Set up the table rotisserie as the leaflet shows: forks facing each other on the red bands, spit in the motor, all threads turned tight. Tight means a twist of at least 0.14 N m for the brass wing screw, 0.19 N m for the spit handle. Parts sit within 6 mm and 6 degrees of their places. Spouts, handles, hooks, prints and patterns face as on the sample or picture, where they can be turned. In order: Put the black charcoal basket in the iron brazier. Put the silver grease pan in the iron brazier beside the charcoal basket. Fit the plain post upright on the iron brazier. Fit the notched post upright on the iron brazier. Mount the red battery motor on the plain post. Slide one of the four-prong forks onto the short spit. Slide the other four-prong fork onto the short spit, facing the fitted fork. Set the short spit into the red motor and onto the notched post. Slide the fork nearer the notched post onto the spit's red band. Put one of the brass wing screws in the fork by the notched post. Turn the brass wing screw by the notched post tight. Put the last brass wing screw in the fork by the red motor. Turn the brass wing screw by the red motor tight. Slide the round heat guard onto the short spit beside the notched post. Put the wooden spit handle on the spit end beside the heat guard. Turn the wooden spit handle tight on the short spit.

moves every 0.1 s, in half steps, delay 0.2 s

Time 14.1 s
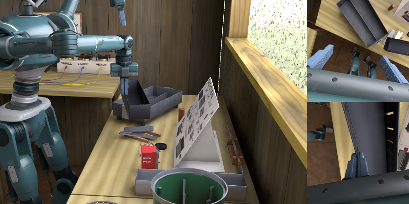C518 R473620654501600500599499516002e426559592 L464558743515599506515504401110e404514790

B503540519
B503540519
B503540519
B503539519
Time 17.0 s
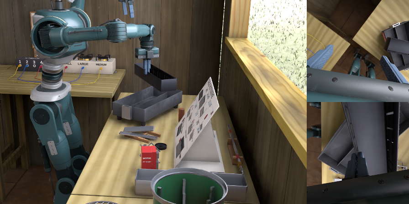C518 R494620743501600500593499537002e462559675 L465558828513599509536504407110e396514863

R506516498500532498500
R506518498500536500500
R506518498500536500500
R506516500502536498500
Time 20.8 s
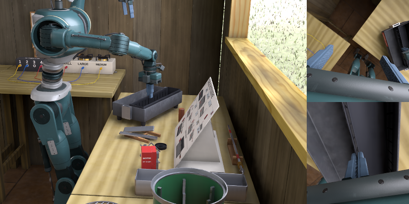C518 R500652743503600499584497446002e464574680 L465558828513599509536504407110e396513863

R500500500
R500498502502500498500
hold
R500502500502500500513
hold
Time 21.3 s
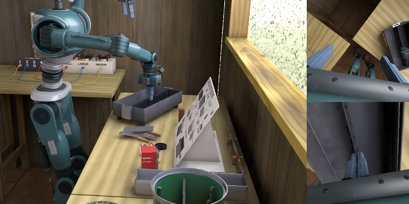C518 R500654743504600498584496446002e464575681 L465558828513599509536504407110e396513863

R500502500
hold
hold
hold
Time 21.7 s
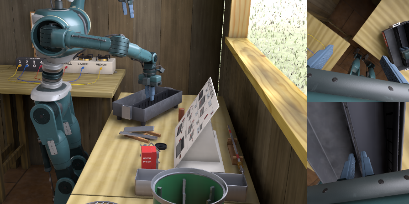C518 R500654743504600499584497446015e464575681 L465558828513599509536504407110e396513863

hold
R500492500
R500482500
R500470500
R500464500
R500466500
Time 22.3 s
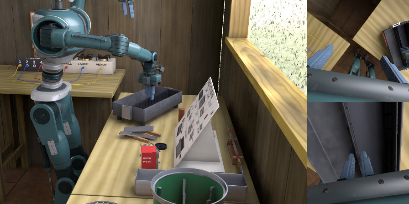C518 R500653743504600499584496446015e464574680 L465558828513599509536504407110e396513863

R500476500
R500488500
hold
hold
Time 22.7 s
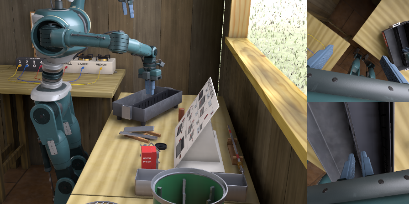C518 R500646743504600499584496446015e464571679 L465558828513599509536504407110e396513863

R500484500 L502508496494502498500
R500466500 L502518494486506498500
R500444502 L504528492478510497500
R500430502 L506536490474514495500
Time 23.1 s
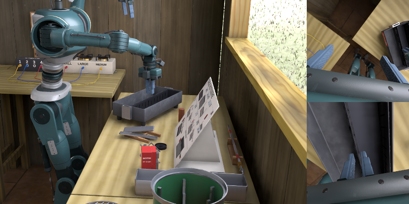C518 R499644743504600499584497446015e464570679 L466558827514599508536502407110e396514864

R500422500 L506540488472514493500
R500424498 L506540486470514493500
R500438500 L506538486470514495500
R500456502 L506538486470514495500
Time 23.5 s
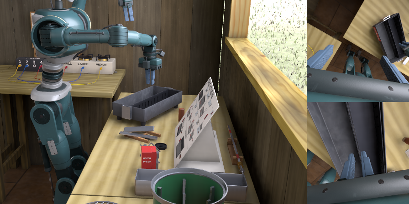C518 R499631743504600499584496446015e463563677 L467565825517598489527485405110e396524873

R500478500 L506538486470514495500
R500492500 L506536488470514495500
L504536488472514493500
L504538488472514493500
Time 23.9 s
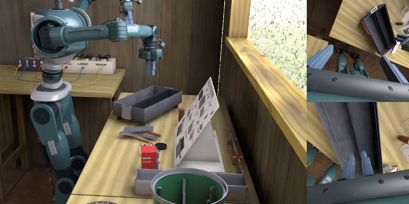C518 R499621743504600499584496446015e463558677 L468574822518592466516463409110e397540881

L504536486470514495500
L504534488472514495500e528640503
L504528490478512495500e522614495
Re500492504 L502522492484508498500
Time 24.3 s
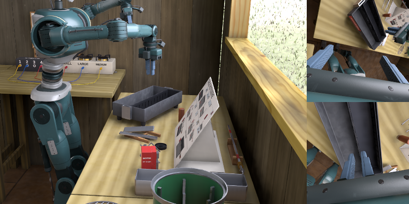C518 R499620743504600499584497446015e463558677 L469581820518582445505443418110e400564886

L500512496492504500500
R500500500
hold
hold
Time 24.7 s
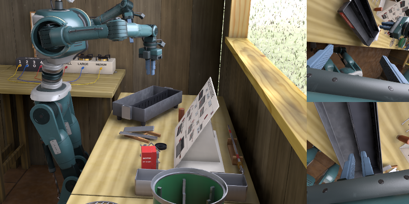C518 R499620743504600499584496446015e462557677 L470586818515574434498433425110e404582885

hold
B502497500
B506491500
B511485500
B516479500
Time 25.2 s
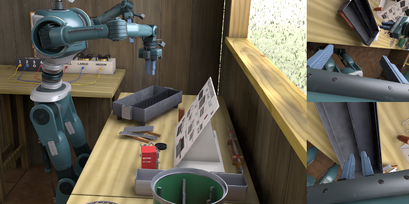C518 R499621743504600499584496446015e463558677 L470586818515574434498434425110e404582885

B520474499
B523470499
B525467500
B526465500
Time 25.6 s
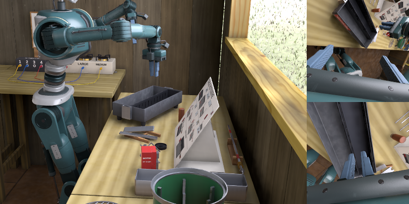C518 R505620734504600499584496446015e468558668 L476586810515574434498434425110e410582876

B527464500
B527464499
B526465499
B524467500
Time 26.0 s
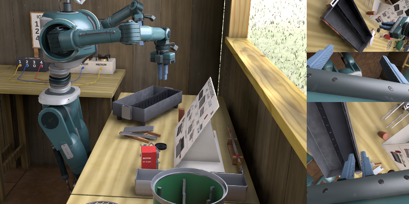C518 R514621721504600499584496446015e479558653 L485586796515574434498434425110e420582861

B522471500
B519475500
B515480500
B511486500
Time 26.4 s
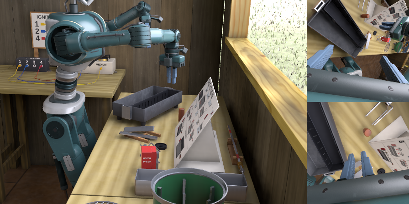C518 R525621704504600499584497446015e488558638 L496586779515574434498434425110e430582846

B506492500
hold
hold
hold
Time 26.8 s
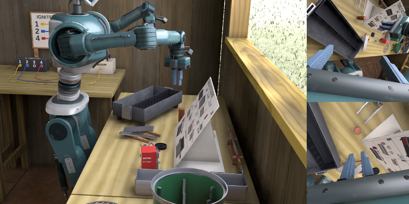C518 R530621697504600500584497446015e493558632 L501586772515574434498434425110e435582840

hold
hold
R497502478500504500508
R493504452500510500500
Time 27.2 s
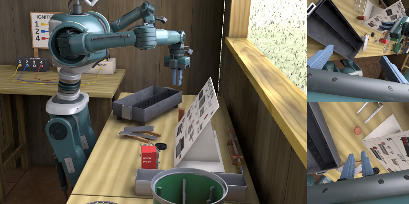C518 R530621697504600499584497446015e493558632 L501586773515574434498434425110e435582840

R490508422500518500500
R488510402500522500500
R487510392500524500500
R485510392500524502500
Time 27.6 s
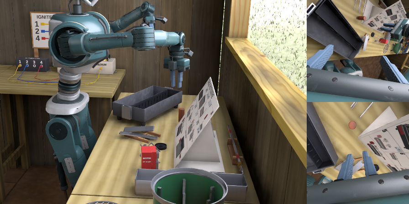C518 R529622688504600499580496440023e491558623 L501586773515574434498434425110e435582840

R485512392500524502500
R485512392500524500500
R483510392500524500500e440504427
R483510392500524502500e438500434
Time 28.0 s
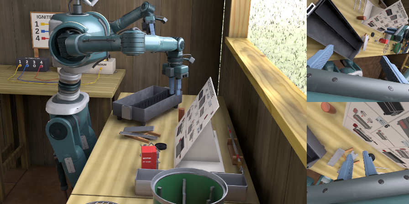C518 R526624665503600499568497427023e481559605 L501586773515574434498434425110e435582840

R483510392500524502500
R483512394500524502500
R485510392500526500500
R485512392498526500500
